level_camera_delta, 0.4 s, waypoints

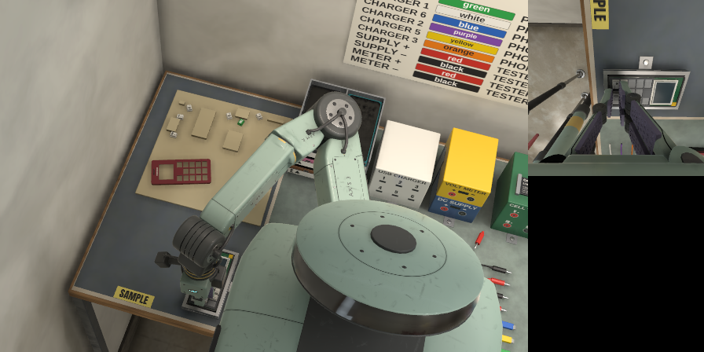R -44 1476 595, 0 100 0, 26 0 96, 9. Base. Camera 1525, 5 86 51, 100 -5 0

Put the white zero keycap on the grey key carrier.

R499504500500500500499 B500500500
